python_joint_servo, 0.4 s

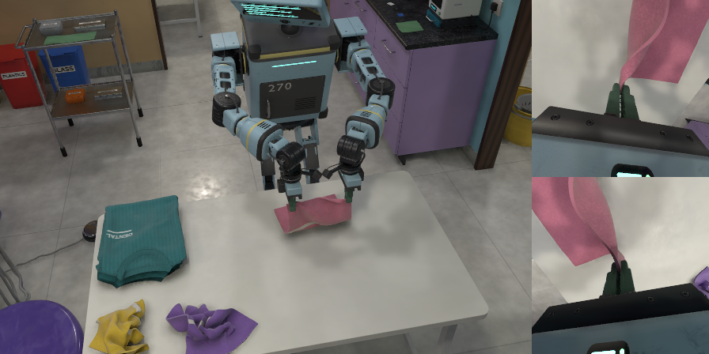R joints 109 11 -99 51 93 -80 -50, 641 -116 962, 7 -1 -100, 100 -1 7, 3. L joints 104 7 -90 48 85 -85 -49, 635 82 957, 6 1 -100, -100 0 -6, 4. Torso joints 469. Base. Camera 1867 -353 2172, -75 10 -65, 16 99 -5
right.servo_j([1.896, 0.190, -1.736, 0.888, 1.629, -1.398, -0.867])
right.gripper.move(0.003)
left.servo_j([1.818, 0.116, -1.573, 0.837, 1.481, -1.476, -0.850])
left.gripper.move(0.004)
torso.move(0.469)
base.move(0.000, 0.000, 0.000)

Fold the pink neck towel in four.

right.servo_j([1.830, 0.062, -1.723, 0.594, 1.613, -1.358, -1.024])
right.gripper.move(0.000)
left.servo_j([1.777, -0.043, -1.565, 0.482, 1.463, -1.413, -1.043])
left.gripper.move(0.000)
